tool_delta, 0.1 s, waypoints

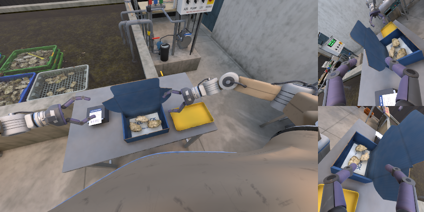R 50 506 327, -85 53 -6, -36 -49 80, 70, tips 0 -43 146, 0 43 147. L -331 442 260, 82 31 49, 19 65 -74, 69, tips 0 43 146, 0 -43 147. Base. Camera 719, 0 85 52, 100 0 0

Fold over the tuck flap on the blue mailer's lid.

R504531464494514478501t500500500i500500500 L502477530495511517499t500500500i500500500 B501500500
